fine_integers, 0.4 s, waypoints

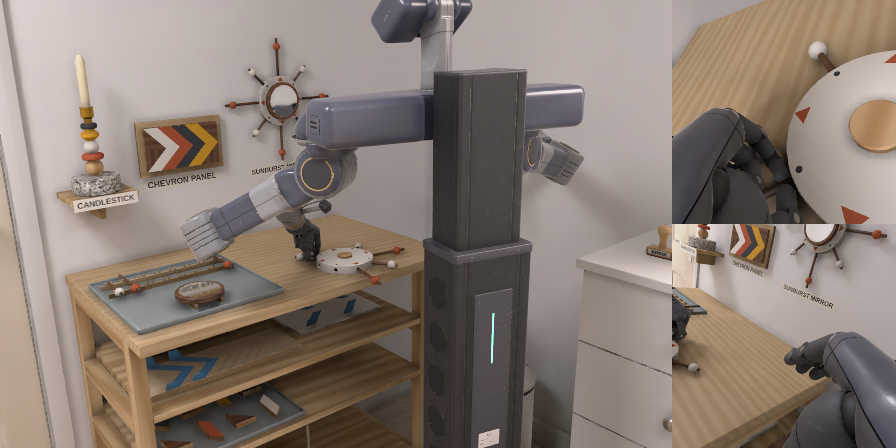R 545 -375 183, -7 59 -80, 64 64 42, 96, tips 15 -12 123, 21 106 124, 4 106 125, -13 107 122, -28 104 102. L 505 97 3, -8 -8 -99, -78 62 1, 0, tips 18 -36 107, 19 -55 108, 7 -45 63, -10 -43 56, -22 -42 51. Base. Camera -1068 642 580, 90 -35 -27, -37 -93 -3
54482,-37486,18287,-9062,-25931,-8162,9600,1494,-1203,12307,2111,10565,12424,396,10634,12532,-1254,10670,12162,-2815,10437,10222,50522,9703,265,13182,-27371,586,0,1790,-3613,10664,1883,-5458,10799,680,-4470,6344,-1029,-4331,5615,-2162,-4209,5126,0,0,0

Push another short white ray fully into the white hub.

54504,-37528,18258,-9065,-25935,-8153,9600,1492,-1200,12307,2112,10562,12425,393,10631,12533,-1256,10666,12164,-2816,10434,10224,50500,9730,235,13185,-27373,579,326,1790,-3361,10660,1886,-5816,10796,680,-4468,6352,-1034,-4338,5646,-2114,-4204,5158,34,50,1
